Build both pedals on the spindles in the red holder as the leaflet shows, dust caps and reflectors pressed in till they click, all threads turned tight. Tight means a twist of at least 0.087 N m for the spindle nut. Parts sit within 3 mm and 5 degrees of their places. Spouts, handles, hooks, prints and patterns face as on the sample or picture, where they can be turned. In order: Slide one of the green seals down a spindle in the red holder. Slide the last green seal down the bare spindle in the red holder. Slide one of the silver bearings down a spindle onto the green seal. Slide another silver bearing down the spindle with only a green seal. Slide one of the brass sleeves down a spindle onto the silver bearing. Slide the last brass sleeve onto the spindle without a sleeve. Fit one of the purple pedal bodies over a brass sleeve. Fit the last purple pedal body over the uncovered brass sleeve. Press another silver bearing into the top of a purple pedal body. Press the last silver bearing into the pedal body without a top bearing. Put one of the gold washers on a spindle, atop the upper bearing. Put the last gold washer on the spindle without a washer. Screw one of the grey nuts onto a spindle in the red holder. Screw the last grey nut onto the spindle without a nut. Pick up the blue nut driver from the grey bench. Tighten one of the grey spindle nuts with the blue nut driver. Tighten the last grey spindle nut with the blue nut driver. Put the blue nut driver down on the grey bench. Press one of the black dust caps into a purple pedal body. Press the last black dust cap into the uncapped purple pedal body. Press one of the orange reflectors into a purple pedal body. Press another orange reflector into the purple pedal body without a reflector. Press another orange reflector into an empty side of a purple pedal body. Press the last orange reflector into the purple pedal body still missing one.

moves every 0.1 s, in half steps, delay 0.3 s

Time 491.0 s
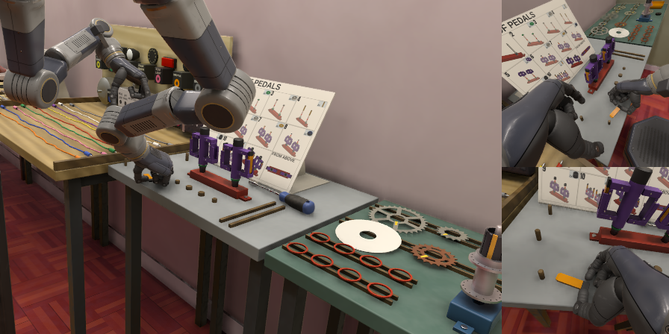C517 R444599508479590537587500549006t519532605i518561607m507544574r490540566l479539559e492529436 L421553537503588453400500493049t516497624i515410625m507457574r490460566l478461559e375540496

Ri500499501
Rt499502499i500499499r500500499
R498512496t499503498i500497498m500500497r500500497l500500498
R498506496t500504498i501495498
R500496496497500499500t499504499m500500497r500500497l500500497
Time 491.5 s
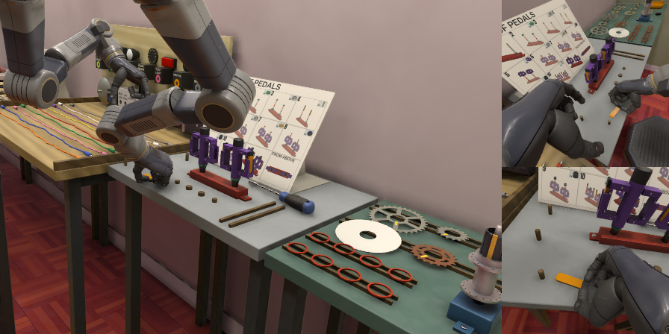C517 R443599508479590537587500550003t519533606i518559607m507544574r490540566l479539559e492529436 L421553537503588453400500493049t516497624i515410625m507457574r490460566l478461559e375540496

R503484497494500496500t499505498i501494498m500500497r500500497
R506466500490498491500t500506498i501493498m500500497l501501498
R509452501484498487500t500505498i501495498m500500497r500500497l501501498e507478527
R514442503478496483500t500504498i501496498m500500497r500500497l501501498e507472538
